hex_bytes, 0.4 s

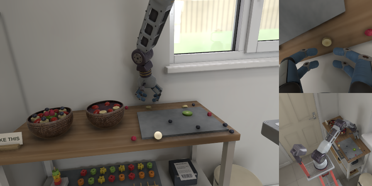R 40 282 804, 12 94 31, -95 1 31, 36, tips 18 -26 131, 18 26 130, -18 26 130, -18 -26 130. Camera 329, -2 29 96, 100 5 0

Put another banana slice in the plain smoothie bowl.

7D17E983F7F27F37E4B75800800800800800800800800800800800800
